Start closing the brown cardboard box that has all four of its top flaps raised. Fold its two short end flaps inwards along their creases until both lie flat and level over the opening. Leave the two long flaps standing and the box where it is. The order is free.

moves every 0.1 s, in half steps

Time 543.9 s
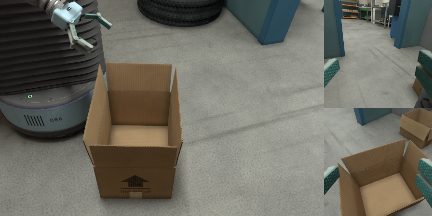C547 R459624435583550476468508406120e361567432 L418623581598507484485491402120e331570571

R500500500500500500460
R510506510502498507460
R524518527509496518460
R536526545515494525460
R541530557517492529460
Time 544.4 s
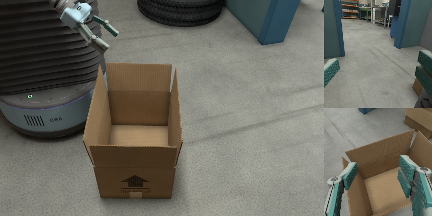C547 R465628441577561481469511406065e366571433 L418623581598507484485491402120e331570571

R543530561518490532460
R544532567519490534460
R544530569519488534461
R545528572520488532500
R545526572520488532500
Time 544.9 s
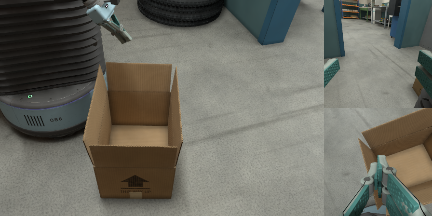C547 R476635459558581498473517405000e384582440 L417623581598507484485491402120e331570571

R541522570520488529500
R539518570519488528500
R537516566517490527500
R533516561517490524500
R530514555516490521500
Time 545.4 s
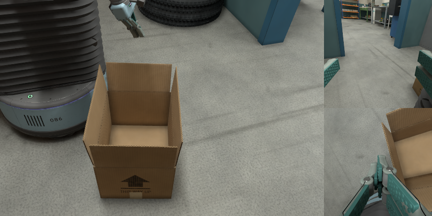C547 R485640474539591514476525406000e406587447 L417623581598507484485491402120e331570571

R520508539513494516500
R509502518
hold
hold
R501502498
R500510500e501510498 L500510500e500510500
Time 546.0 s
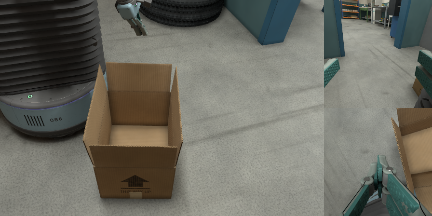C547 R488641479533592520477528407000e412587449 L417623581598507484485491402120e331570571

R500526500e501526498 L500526500e500526500
R500542500e500540500 L500544500e501542498
R500554500e502546501 L500554500e507552498
R500550500e500544500 L500550500e504550498
R500548500e500544500 L500546500e503546500
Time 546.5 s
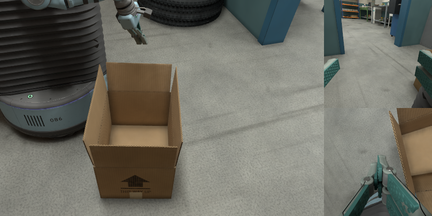C547 R488652479533592520477528407000e412596449 L417634581599507484485491402120e333580570

R500542500e500542500 L500542500e500542500
R500540500e500542500 L500540500e497540500
R500540500e500544500 L500540500e497542500
R500534500e501544498 L500534500e493538502
R500518500e501534498 L500520500e490524502
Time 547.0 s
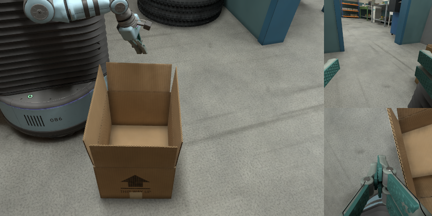C547 R488663479533592520477528407000e412607449 L418644581598507484485491402120e332591570

hold
hold
hold
R500502500
hold
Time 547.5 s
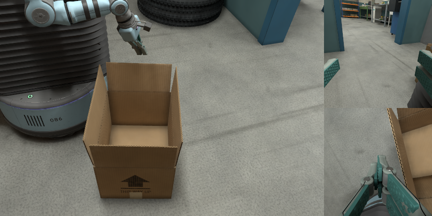C547 R488663479533592520477528407000e412609449 L417645581598507484485491402120e331592571

R498518496499500502500
R500544490496500502500
R500554472493502502500
R499550448489502501500
R499538422486504501500
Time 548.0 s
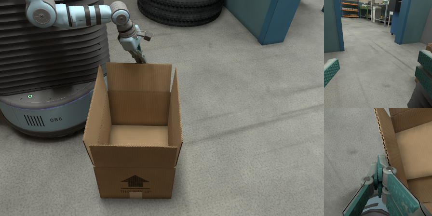C547 R488672476531593517476525406000e414609447 L417645581598507484485491402120e331592571

R500532402484506500500
R500536395484506500500
R499548399486504499500
R499562412487504500500
R499572425488504498500
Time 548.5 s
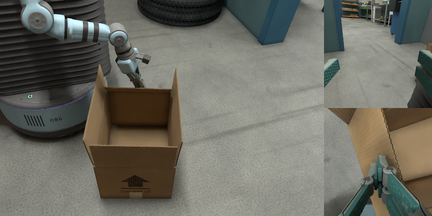C547 R488684449531595503472513405000e416607435 L417645581598507484485491402120e331592571

R498570445490504500500
R498560465493504499500
R498546480
R498534493496502499500
R498522499496502499500
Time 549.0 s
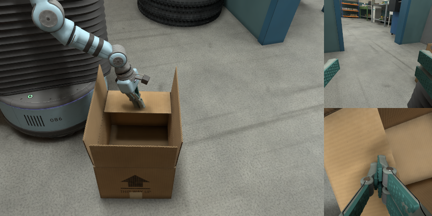C547 R488698440532595498470508405000e423606437 L417645581598507484485491402120e331592571

R499512502
R499508502497502500500
R499506502
R499500492499504502500
R499492476499504502500
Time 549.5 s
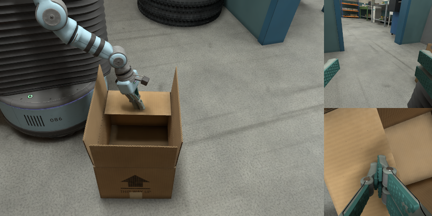C547 R488700440532595495468506405000e425606438 L417645581598507484485491402120e331592571

R501478454497504500500
R504466441496502499500
R504456431494502498500
R505452424493504499500
R505446414492506501500
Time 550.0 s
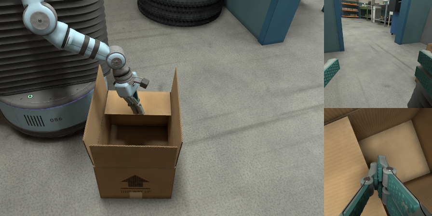C547 R488691425532594490465502406000e420604426 L417645581598507484485491402120e331592571

R505442409492506501500
R504440403492504501500
R503440402492504501500
R503442402492506501500
R501442400492506501500
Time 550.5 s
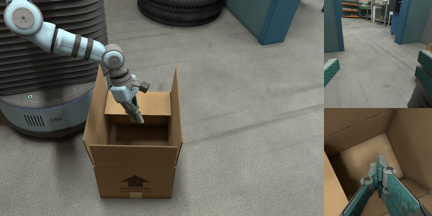C547 R489676400530594482461495408000e418594407 L417645581598507484485491402120e331592571

R499444396492506501500
R496448397490506502500
R493456397490506502500
R493464401490506502500
R492480406492506501500
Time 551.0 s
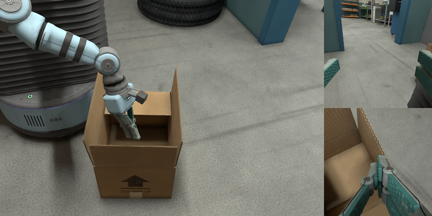C547 R487664374528593474456488411000e420580393 L417645581598507484485491402120e331592571

R491494410493506499500
R492502434
R495502468
R499500492
L500500500
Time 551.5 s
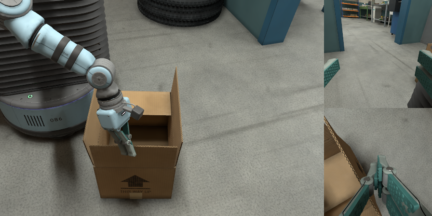C547 R486663360527592471454486412000e422577391 L417645581598507484485491402120e331592571

hold
hold
R498526509
R498550519
R497556542503500500500
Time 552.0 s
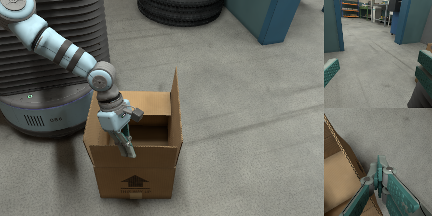C547 R485668362527592471454486413000e423582395 L417645581598507484485491402120e331592571

R497548564506498499500
R496536584506498499500
R496532597506498499500
R496540597506498499500
R495552591508498499500
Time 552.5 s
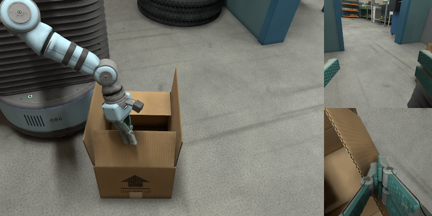C547 R485679383528593475455489411000e420591404 L417645581598507484485491402120e331592571

R494566577
R494572565506498499500
R495566547504498498500
R495554529
R496540515
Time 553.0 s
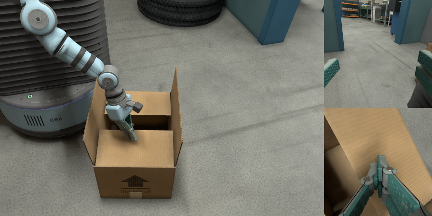C547 R484694397529593479456493411000e425600419 L417645581598507484485491402120e331592571

R495530506501500498500
R496520502
R494514501
hold
hold
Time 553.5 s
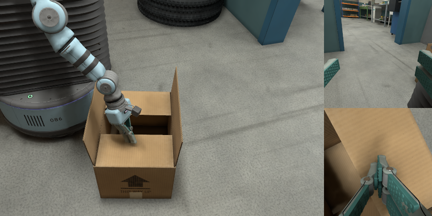C547 R483700399530593480456494410000e429600423 L417645581598507484485491402120e331592571

hold
R500474500
R499444502502500501540
R497420503502498501540
R498412506502498501540
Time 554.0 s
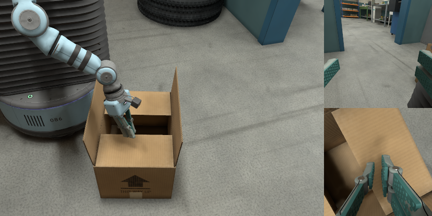C547 R482691399529594480456494410012e419599415 L417645581598507484485491402120e331592571

R497404510502498501540
R494402511503498503540
R493404512503498503540
R493402512502498501540
R491408514502498501539
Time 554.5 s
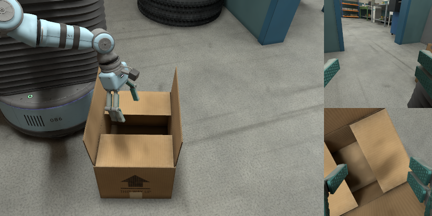C547 R481663402529594481457495410106e411587398 L417645581598507484485491402120e331592571

R493422512
R495450509
R499482504500500503500
R499498502
hold
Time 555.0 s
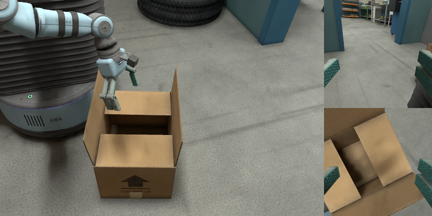C547 R480655404528594481458495410120e413579391 L417645581598507484485491402120e331592571

hold
hold
hold
hold
hold
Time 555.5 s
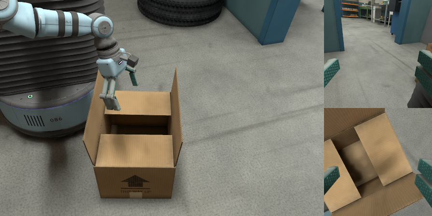C547 R480655404528594481458495410120e413579391 L417645581598507484485491402120e331592571

hold
hold
hold
hold
hold
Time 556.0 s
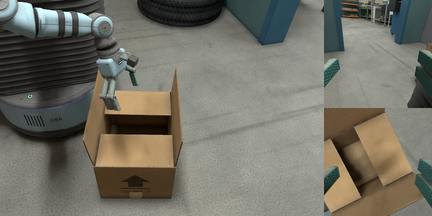C547 R480655404528594481458495410120e413579391 L417645581598507484485491402120e331592571

done
